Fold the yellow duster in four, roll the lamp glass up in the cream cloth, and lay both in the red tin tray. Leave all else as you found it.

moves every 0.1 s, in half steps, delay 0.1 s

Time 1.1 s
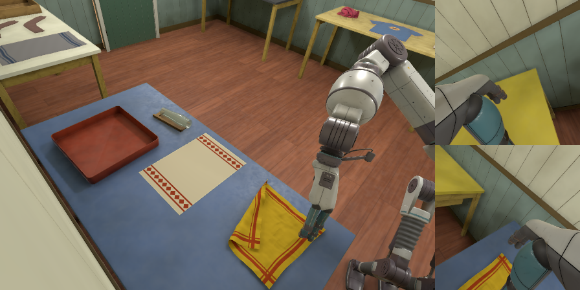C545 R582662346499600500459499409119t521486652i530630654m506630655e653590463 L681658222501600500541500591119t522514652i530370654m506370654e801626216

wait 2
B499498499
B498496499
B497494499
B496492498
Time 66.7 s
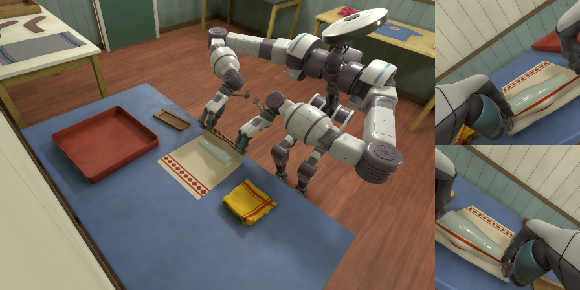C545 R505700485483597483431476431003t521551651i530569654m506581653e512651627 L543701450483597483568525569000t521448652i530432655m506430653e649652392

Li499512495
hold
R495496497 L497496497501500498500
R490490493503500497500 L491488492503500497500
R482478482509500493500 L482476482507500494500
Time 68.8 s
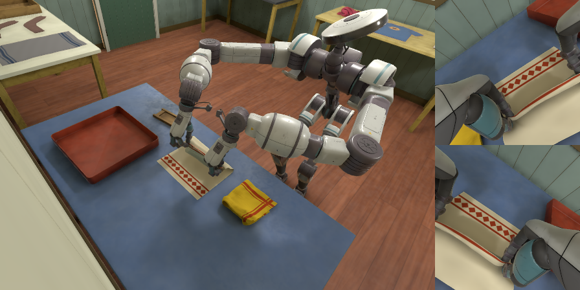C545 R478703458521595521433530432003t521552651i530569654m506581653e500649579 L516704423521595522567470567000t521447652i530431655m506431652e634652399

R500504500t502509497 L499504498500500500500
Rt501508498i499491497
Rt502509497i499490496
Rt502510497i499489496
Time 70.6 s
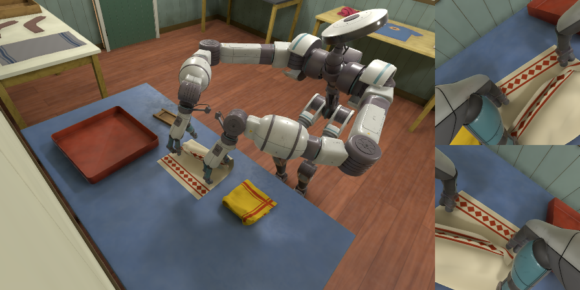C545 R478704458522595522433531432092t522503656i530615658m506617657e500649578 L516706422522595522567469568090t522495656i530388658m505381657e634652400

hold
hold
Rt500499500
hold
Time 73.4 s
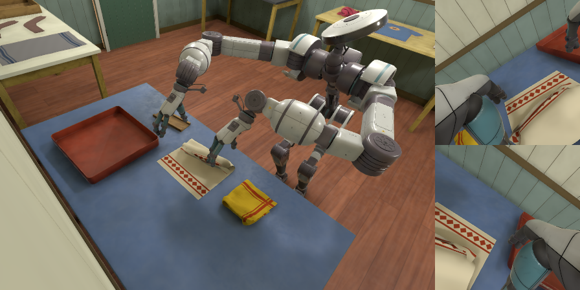C545 R461688472501600501430501429119t521486652i530630654m506631654e503646602 L520689431490599495569510571119t522514652i530370653m505370654e644644394

R468494549491500507500 L518524601490496532500
R480494526495500504500 L515518598490496532500e466536520
L515520596492496531500e459534524
L513516582493496527500e458528527
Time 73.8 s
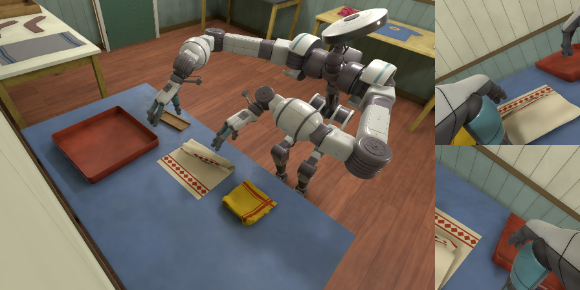C545 R453686482494600493430491429119t521486652i530630654m506631654e507646614 L523691452466593486561534571119t522514652i530370653m505370654e640652396

L508514558495498518500
L503508532498500509500
L501506512
R500500500 L501502502500500500500
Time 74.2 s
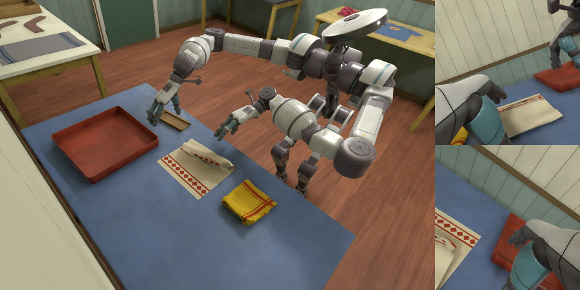C545 R453686482494600493430491429119t521486652i530630654m506631654e507646615 L524693465452586482554545571119t522514652i530370653m505370654e633657401

hold
hold
L498500501
Lt511494502i500495498m500498500
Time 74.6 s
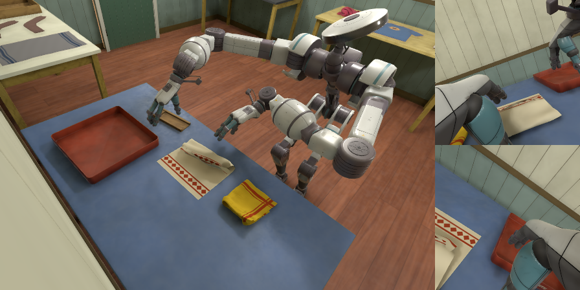C545 R453686482494600493430491429119t521486652i530630654m506631654e507646615 L525693465452586482554546571119t522514652i530370653m505370654e633657401

Lt547467501i502485493m500489498
Lt571430484i505467481m500473494
Lt560400458i507458469m501457484
Lt512394442i505470477m501460480
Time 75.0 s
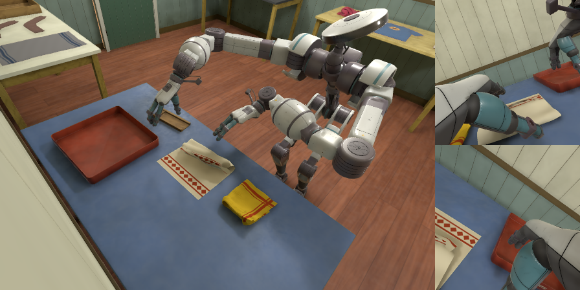C545 R453686482494600494430491429119t521486652i530630654m506631654e507646615 L524693465452586482554545571098t584467647i533348643m505350651e633657401

Lt480424454i503486487m501471479
Lt474460475i501495494m500485487
Li500499499
Lt492496500i500500499m500497497
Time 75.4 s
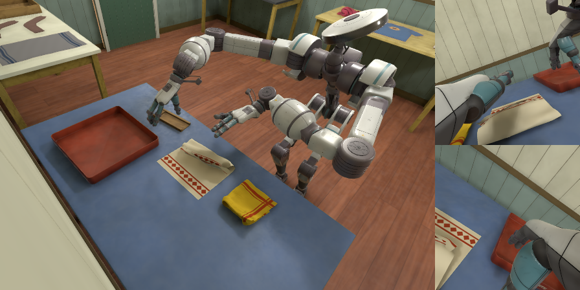C545 R453686482494600494430491429119t521486652i530630654m506631654e507646615 L524693465452586482554545571034t577374592i537327625m506312628e633657401

L498512501500496500500t496499501i501495494
L492526502500492500500
L485554504500486500500t501500499e470532525
L477578507500478500500t500500499i500501500e455546540
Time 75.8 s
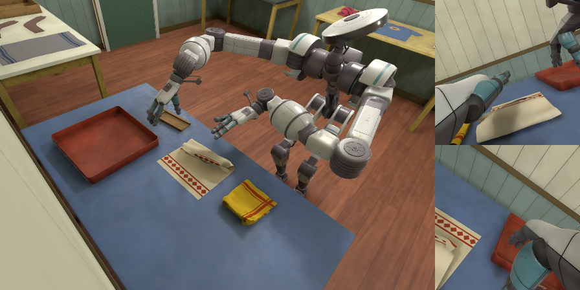C545 R453686482494600494430491429119t521486652i530630654m506631654e507646615 L523697465453586480551545573034t572372592i537326623m506311626e631659402

L475590507500476500500i500501500e452558549
L476590509498476501500e456558550
L483574505498482501500i501494493e470548540
L490552501500490500500i501493492e486532523
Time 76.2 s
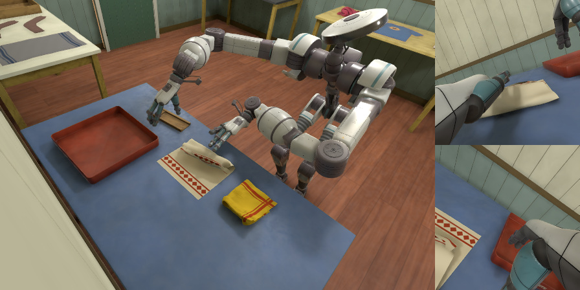C545 R453686482494600494430491429119t521486652i530630654m506631654e507647615 L518716467457586472538545581032t572372592i537329627m506311626e622671412

L493534490500498500500
L490522480500504500500
L484516465500506500500i500500499
L481514454502508499500m499504505e528490473
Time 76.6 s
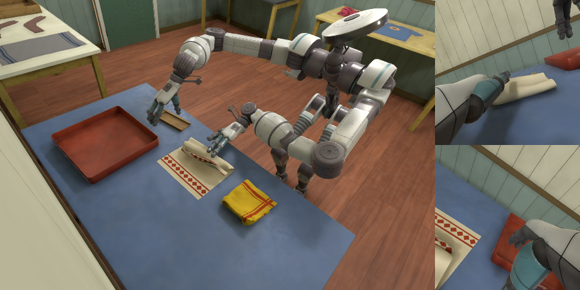C545 R453686482494600493430491429119t521486652i530630654m506631654e507646615 L516722464457585471537546581036t572372592i538324622m507307621e621675414

L476514444502512499500i499500500e532484468
L473514441504512499500i498500499m498505507e535488469
L471516442506512498500i498499498m498505506e534490472
L467516443506512498500i498499497m498506507e530490475
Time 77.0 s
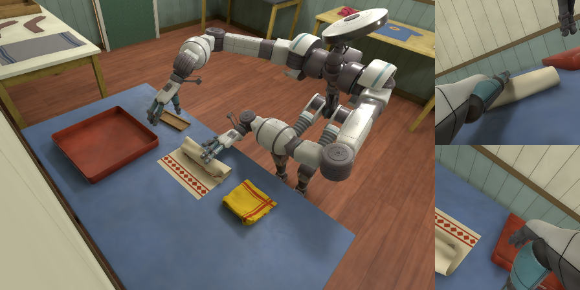C545 R453686483494600493430491429119t521486652i530630654m506631654e507647615 L510724453454585473543548577036t572372592i539324621m507308623e626672408

L467516443506512498500i498499497e528494480
L466516445506512498500i498497494m498504505e526494482
L467512449506510498500i499496493e519494486
L468512455506510498500i499495492e517494487
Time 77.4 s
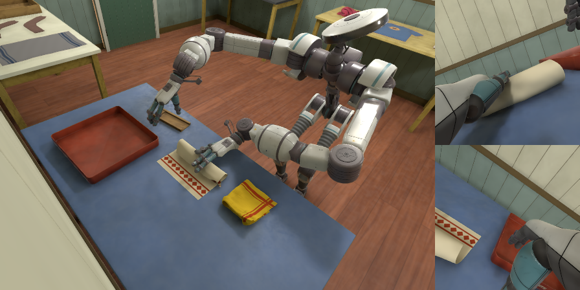C545 R453686483494600493430491429119t521486652i530630654m506631654e507646615 L503724441453585476549548573035t572372592i537323620m506310625e631669404

L473510462506508498500i500494490e514498490
L476510467506508498500i501494488m500504504e510500493
L481508476504506501500i501496493e507500496
L487510485i501502502e507500496
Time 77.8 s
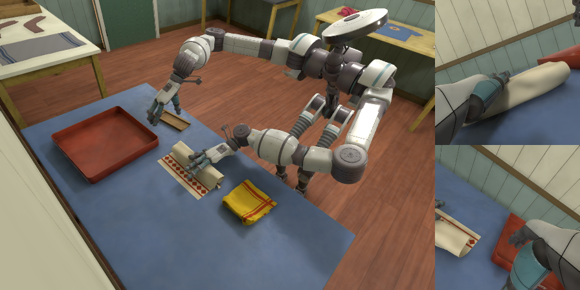C545 R453686483494600493430491429119t521486652i530630654m506631654e507647615 L498725433452586480554546570037t573372591i537317612m505313628e634667402

L494508493502502501500i501504506m501500500
L498506499i500504507
Li500504505m500499500
Lm500499499
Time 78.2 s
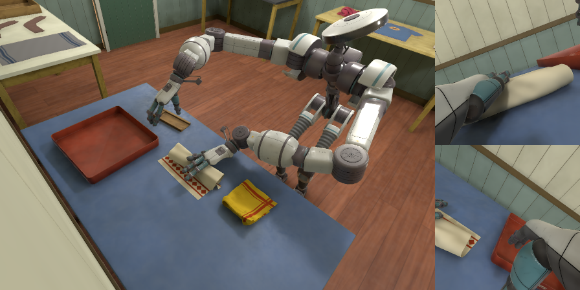C545 R453686482494600493430491429119t521486652i530630654m506631654e507647615 L496725432452585481555546570035t573372591i538320617m506312628e634667402

hold
Lm500502502
Lm500501500
hold
hold
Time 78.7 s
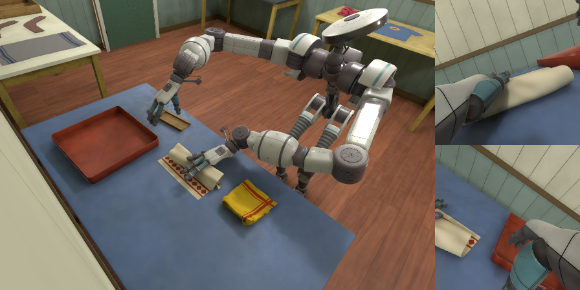C545 R453686482494600493430491429119t521486652i530630654m506631654e507646615 L496725432452585481554546570035t573372591i538323620m507311626e634667402

Lm499500500
hold
Lm499500501
Lt500499500
Lm500501502
hold
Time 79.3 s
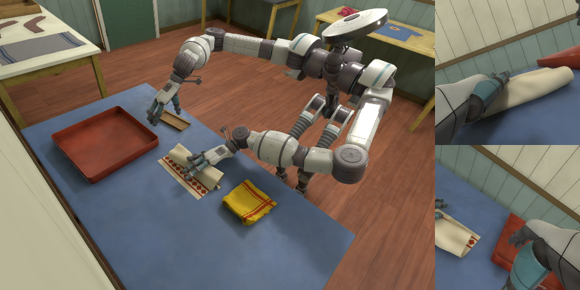C545 R453686482494600493430491429119t521486652i530630654m506631654e507646615 L496725432452585481554546570035t573372591i538323620m506310625e634667402

hold
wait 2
L495506495502502499500
L489506491
L478506481502506499500
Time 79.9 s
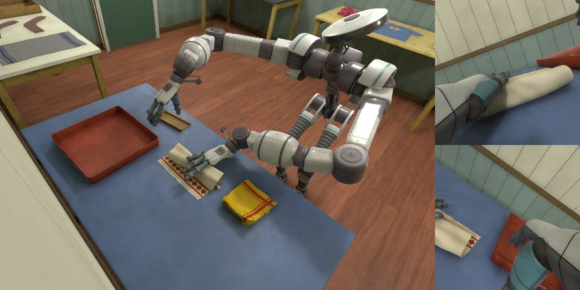C545 R453686483494600493430491429119t521486652i530630654m506631654e507646615 L496725432452586481555546570034t573372591i538323620m506310626e634667402

L467506472502508499500e498496501
L461504463502510501500t499500501e496492501
L456504463502510501500e496492501
L453500459502510501500m500500499e491494505
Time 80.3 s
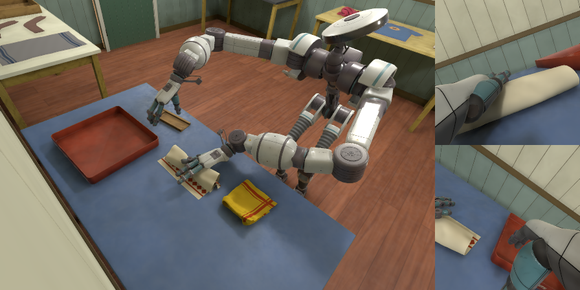C545 R453686483494600493430491429119t521486652i530630654m506631654e507646615 L490725426451586484559546567034t573372591i538323620m506311627e633666402

L451502460501512502500e488498508
L451504460501512502500t499500500m500499499e484496509
L450504462502510501500t501500500
L448508463502510501500t500500499
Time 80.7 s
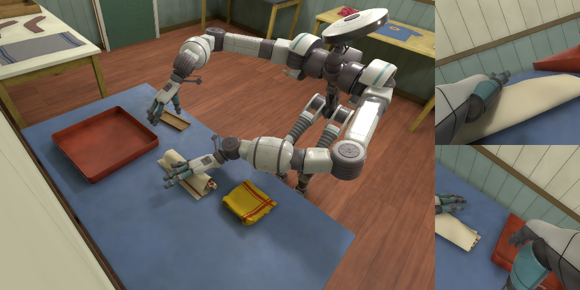C545 R453686483494600493430491429119t521486652i530630654m506631654e507646615 L480724418450586488564546562034t573372592i538323620m506311626e630663404

L450506462501510502500t499500500
L450508462499508502500e471500523
L448506465499506502500e466498526
L450508462t498499500e467504530
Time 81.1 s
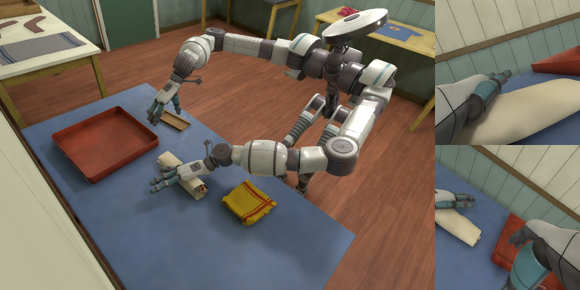C545 R453686483494600494430491429119t521486652i530630654m506631654e507646615 L469723410450586492568545558036t575373592i538323620m506310626e624662408

L453506466e463508531
L455506467t499500500e466510533
L460506470e468512532
L466504474e473510530
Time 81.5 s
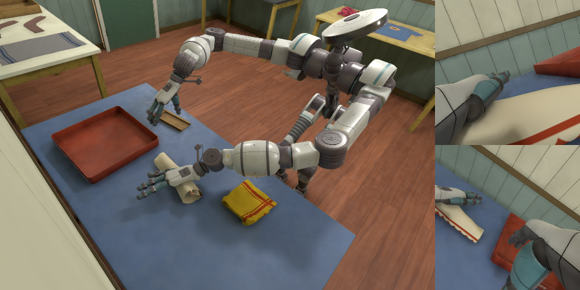C545 R453686483494600494430491429119t521486652i530630654m506631654e507647615 L459723403450587494569544557034t572372592i538323620m506310626e616660414

L472502481
L481502485
L487502489
Lt501500500
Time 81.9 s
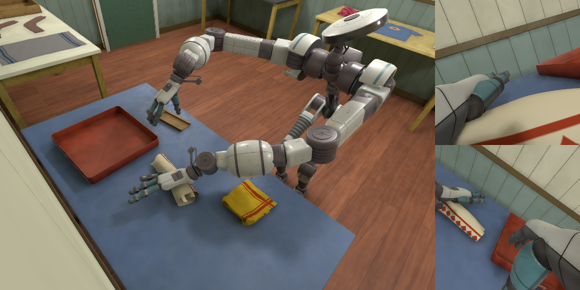C545 R453686483494600493430491429119t521486652i530630654m506631654e507646615 L453723399450586493569544557035t571372592i538323620m506310626e610660420

hold
hold
hold
hold
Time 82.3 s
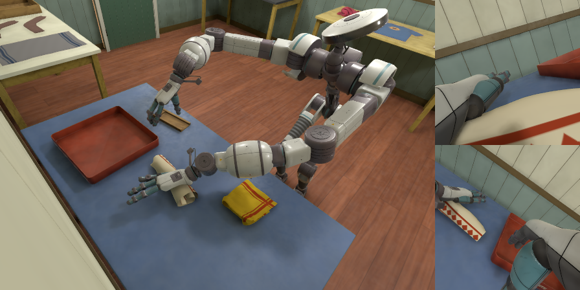C545 R453686482494600493430491429119t521486652i530630654m506631654e507646615 L452723398449586493569545557035t573372592i538323620m506310626e610661421

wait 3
L500494500
L500486500
L500470500
L503454503499502498500
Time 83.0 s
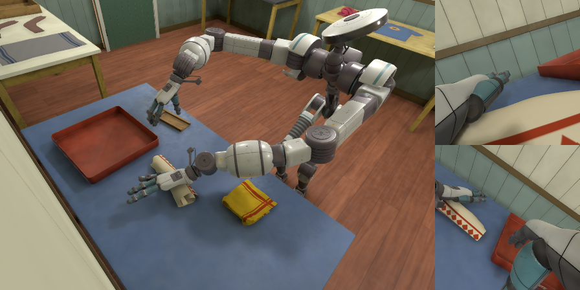C545 R453686482494600494430491429119t521486652i530630654m506631654e507646615 L452722398449586493568545557035t573372592i538323620m506310626e610660420

L515440510499508490500e513432480
L530432517498512484500e521408473
L549430517496514480500
L567438516495518476500
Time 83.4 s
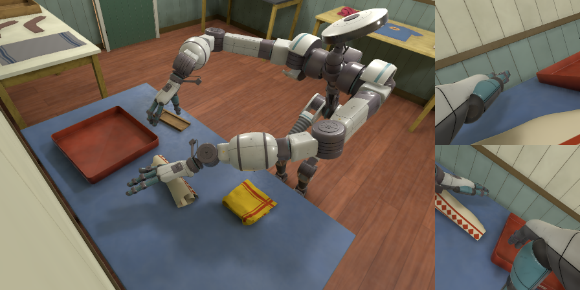C545 R453686482494600493430491429119t521486652i530630654m506631654e507646615 L455710400454589494574542553035t573372592i538323620m506311626e613648416

L581446508495518476500
L590454503497518476500e565414459
L594458502497518476500
L594458500498518478500
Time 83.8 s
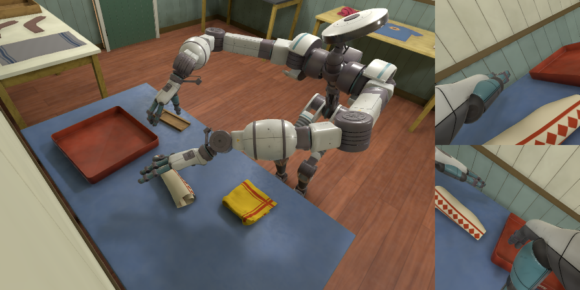C545 R453686482494600493430491429119t521486652i530630654m506631654e507646615 L473698402468595495586531541035t573372592i538323620m506311626e625629407

L592460501498516480500
L583464499498516480500e558450477
L563472501499512484500
L540482501501508489500
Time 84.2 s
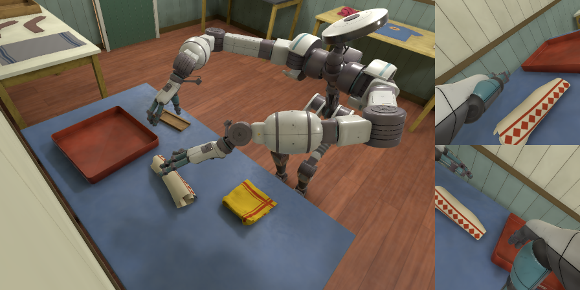C545 R453686482494600493430491429119t521486652i530630654m506631654e507646615 L493690402481598495594519529035t573372592i538323620m506311626e639617400

L519494501
L504500499501500496500
hold
hold
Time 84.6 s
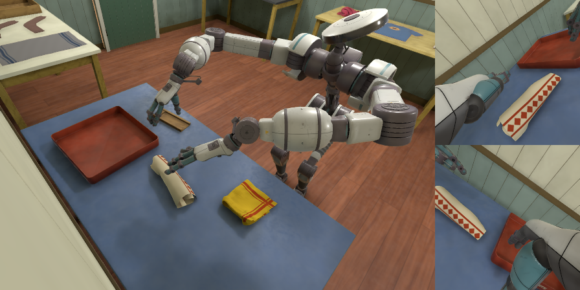C545 R453686482494600494430491429119t521486652i530630654m506631654e507646615 L498688403486599496595514526035t573372592i538323620m506311626e643615399

hold
Lt512509505i499505507m500503503
L500500500t527539524i496519519m500515513
Lt518575547i494531526m500530522
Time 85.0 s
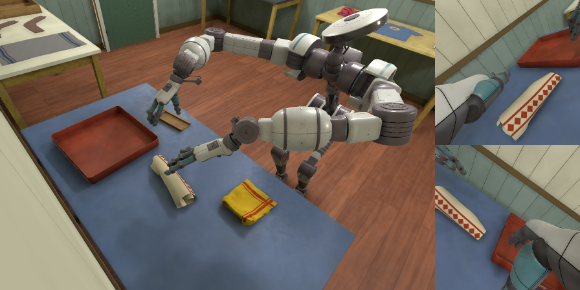C545 R453686482494600493430491429119t521486652i530630654m506631654e507646615 L498688403487599496595514527035t573372592i538323620m506311626e643615399

Lt477602555i494539526m499542521
Lt430604538m500541514
Lt431571516i498517508m500527507
Lt463532501m500514503
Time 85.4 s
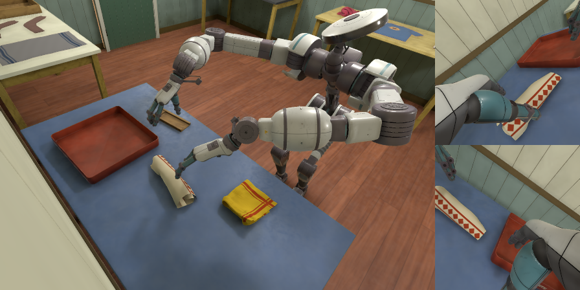C545 R453686482494600493430491429119t521486652i530630654m506631654e507646615 L498688403487599496595514527096t567477653i531365651m506356652e643614399

Lt491514496
Lt493506498
B501498500
B503495499
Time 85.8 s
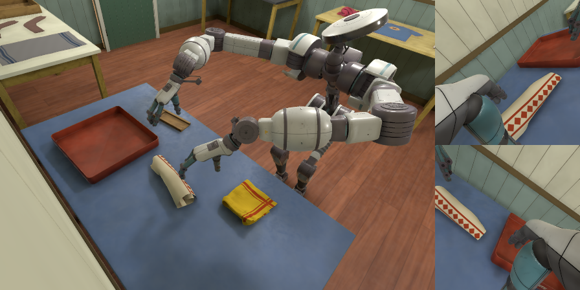C545 R453686482494600493430491429119t521486652i530630654m506631654e507646615 L498688403487599496595514527119t528512652i530370653m506369655e643614399

B505491498
B507487497
B509484497
B510481496
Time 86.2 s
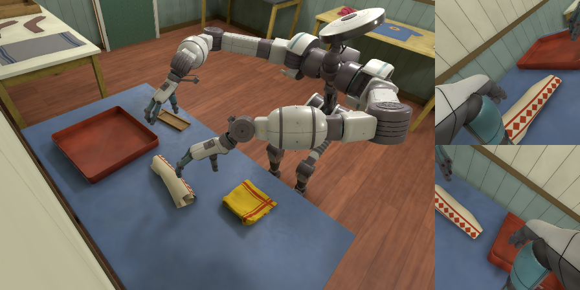C545 R449686485494600494430491429119t521486652i530630654m506631654e503646617 L494688405487599496596514526119t522514652i530370653m506370655e638615400

B512477495
B514474495
B515472495
B516469494
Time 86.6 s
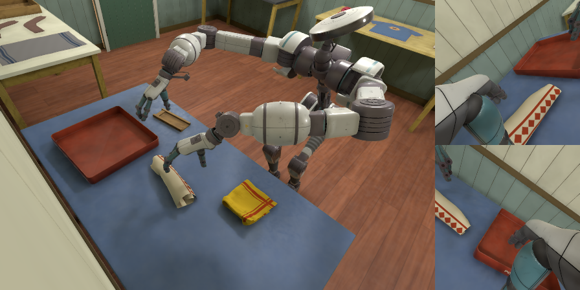C545 R439686490494600494429491430119t521486652i530630654m506631654e493646622 L483687409487599497596514525119t522514652i530370653m506370655e625614404

B518467493
B519466493
B519464493
B520462493
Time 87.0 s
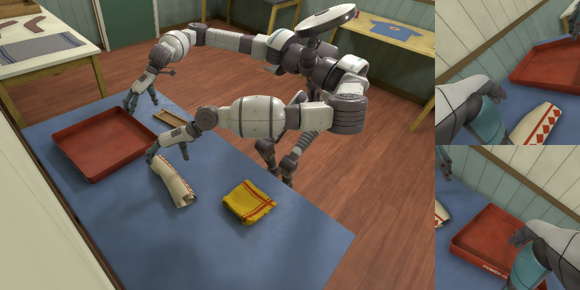C545 R423686499494600494428491432119t521486652i530630654m506631654e479646630 L465688417487599497596514523119t522514652i530370653m506370655e607614409

B520462492
B520462492
B521461492
B521461493
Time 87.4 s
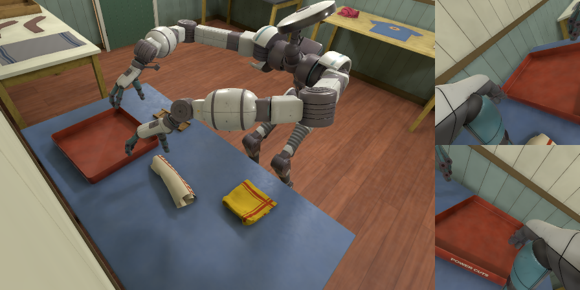C545 R401686511494600494426491434119t521486652i530630654m506631654e463646640 L441688429487599497597514521119t522514652i530370653m506370655e586615416

B520462493
B519463493
B519465492
B518466493
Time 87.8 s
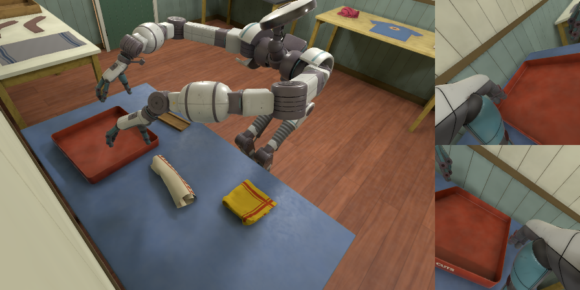C545 R382687523494600494424491435119t521486652i530630654m506631654e447646650 L420688440487599497597514518119t522514652i530370653m506370655e564614424

B517468494
B516470494
B515473494
B513476495
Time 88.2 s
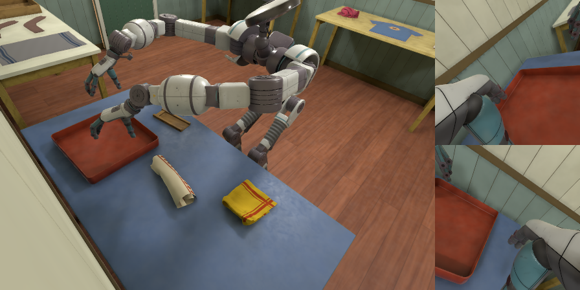C545 R366687533493600494423491437119t521486652i530630654m506631654e433646659 L403688449487599498598514516119t522514652i530370653m506370655e546614430

B511479496
B510482497
B508486497
B506489498
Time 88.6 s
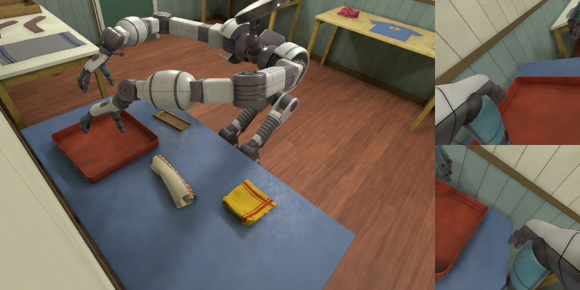C545 R355686540493600494422491438119t521486652i530630654m506631654e424646665 L391688456487599498598514515119t522514652i530370653m506370655e534614435

B504493498
B502496499
hold
hold
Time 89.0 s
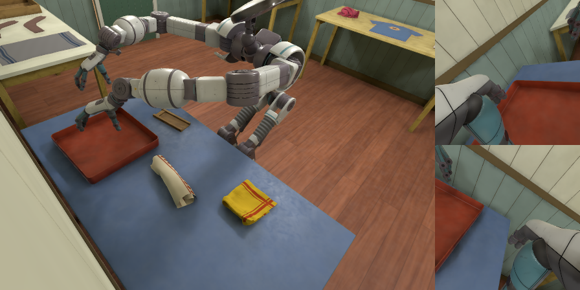C545 R351687543493600494422491438119t521486652i530630654m506631654e421646668 L386688458487599498598514515119t522514652i530370653m506370655e530614437

hold
hold
hold
R509500489 L513500494500502500500t500498500i500505501m500502499
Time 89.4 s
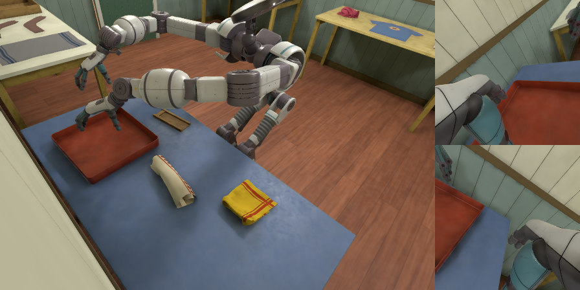C545 R352686543493600494422491438119t521486652i530630654m506631654e421646668 L387688458486599498598514515119t522514652i530370653m506370655e530614437

R523500473 L534500486500506500500t500495501i500508501m500506500
R544500450 L559500473499510498500t500492501i500510501m500509500
R561500431 L581502464499516498500t500490501i500510500m500510500e577502455
R569502422500502500500e480498452 L595502461499518498500t499490500i500510500m500511500e591500453
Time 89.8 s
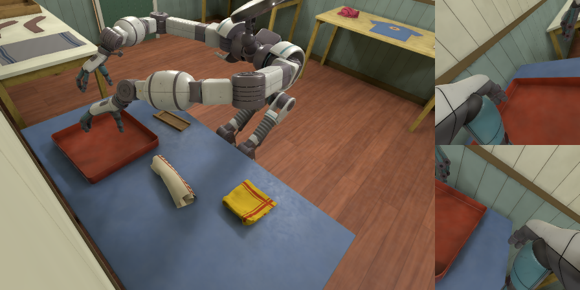C545 R357686537493600494422491438119t521486652i530630654m506631654e420647665 L393688456487599498599513510111t522508653i530379655m506375655e536615433

R573502419e478496444 L601502459501518496500t499489500i500510500m500511500e597510452
R572500417500502500500e478498438 L601500459501518496500t500489500i500510500m500511500e598514458
R572502417e476502432 L603504458501520496500t500489500i500511500m500511500e599518460
R572502417e479502427 L602504457499520496500t500489500i500510500m500511500e599520468
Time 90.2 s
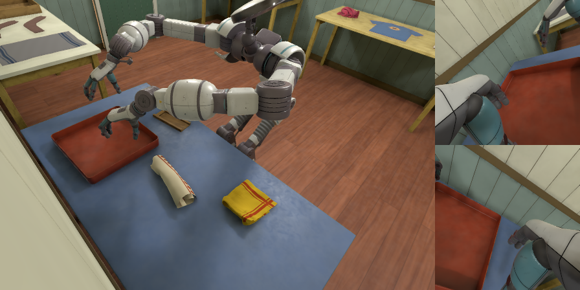C545 R372687520493600494421491439119t521486652i530630654m506631654e415647653 L415688447488599499599512497084t521495653i530392655m506389654e557616423

R573502419502502499500e480500422 L602502457499520496500t500491500i500504500m500505500e598524470
R573500419e483500418 L601500459501518496500t500497500i500503500m500505500e600528478
R574502417e484500415 L603502458501518496500t500497500m500503500e596530479
R574502417501500502500e488500412 L603504458501520496500t500499500i500503500m500501500e594530486
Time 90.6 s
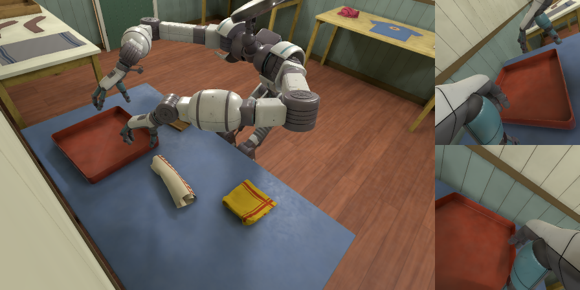C545 R388687502493600495420491440119t521486652i530630654m506631654e411647636 L437688439490599499598510482064t521484653i530400655m506399654e579621416

R572502417e491500409 L600502457501520496500t500493499i500506499m500502499e592528488
R572502417500502500500e496500405 L602504457500518494500t500499500i500500499m500501500e587528498
R572500417e499498402 L601502459498518494500i500498500e585526499
R572500417e503498401 L601502459499520496500e584524501
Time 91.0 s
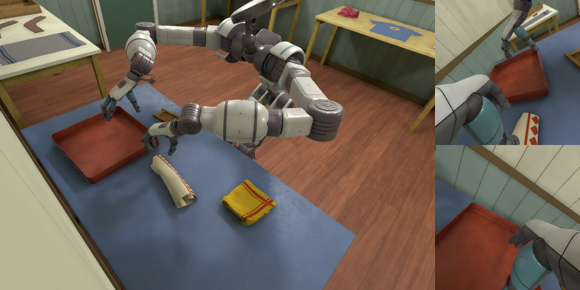C545 R404688484493600495420491441119t521486652i530630654m506631654e409647616 L459689430492600500595508469056t521480653i530405654m506402654e600627414

R573502419e508500402 L603504458501520496500e580524504
R572500417500502500500e512498403 L603502458501520496500e577520509
R572502417e519498397 L603502458500520494500e572518513
R572502417e524498395 L603502458500518494500e568516514
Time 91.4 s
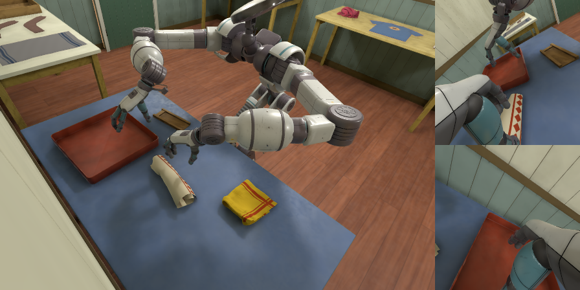C545 R420688466493600495419492442119t521486652i530630654m506631654e411647594 L481689421494600500589506455060t521482653i530402655m506402654e618632416

R573502419e528498401 L601502459501518496500e567516516
R573502419499502502500e532498401 L601502459499520496500e563514517
R574502417e538498400 L603502458498520494500e557514519
R574502417e543498403 L602502457500520494500e555512520
